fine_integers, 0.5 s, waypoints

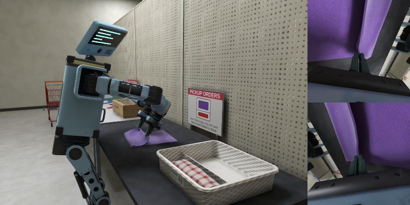R 377 -116 860, -52 2 -85, 85 -5 -52, 3. L 391 93 863, -52 1 -86, -85 6 52, 5. Base. Camera -140 -1481 1319, 38 91 -16, 92 -39 -1
37747,-11650,85998,-19685,-18542,5332,260,39094,9302,86274,18493,-19692,-5220,476,0,0,0

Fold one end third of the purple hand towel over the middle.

41149,-11704,82669,-19268,-18144,5888,2560,42513,9171,82906,18107,-19255,-5871,2505,-1,34,0
